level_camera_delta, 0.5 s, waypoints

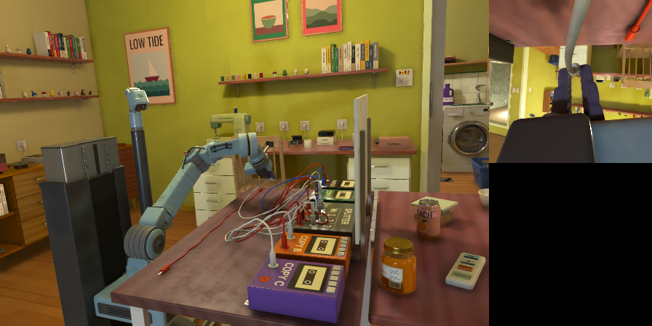R 86 315 1351, 45 73 51, -87 22 45, 11. Base. Camera 392, -1 19 98, 100 7 0

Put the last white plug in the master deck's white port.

R562466516448458493489
